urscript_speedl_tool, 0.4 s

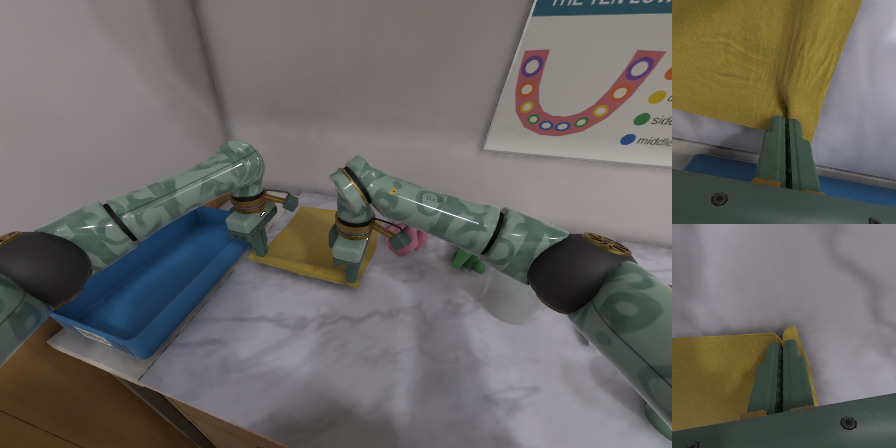R 33 389 353, 0 100 1, -31 1 -95, 2. L -172 386 427, 0 100 1, -30 1 -95, 2. Base. Head 2 36. Camera 418, 0 59 81, 100 0 0

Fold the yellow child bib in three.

speedl(in_tool([0.031, 0.126, 0.001, 0.00, 0.00, 0.00]), a=5) # right
rq_move(247) # right
speedl(in_tool([0.033, 0.126, -0.001, 0.01, 0.00, 0.00]), a=5) # left
rq_move(248) # left
set_base([0.000, 0.000, 0.000])
set_head([0.00, 0.00])
